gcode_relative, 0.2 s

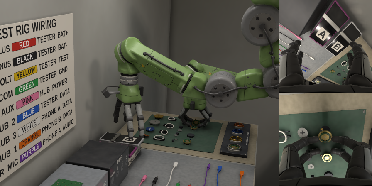R 436 -82 809, 4 -21 -98, -94 -33 3, 28, tips 18 -22 130, 18 22 130, -18 21 131, -18 -22 131. L 434 357 932, 1 0 -100, 88 -48 1, 126, tips 18 74 147, 18 -74 147, -18 -74 147, -18 74 147. Base. Camera -363 1279 1412, 61 -74 -29, -77 -64 2

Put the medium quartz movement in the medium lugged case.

T1 G91 G1 X0.0 Y0.0 Z0.0 A0.0 B0.0 C0.0 S28.5
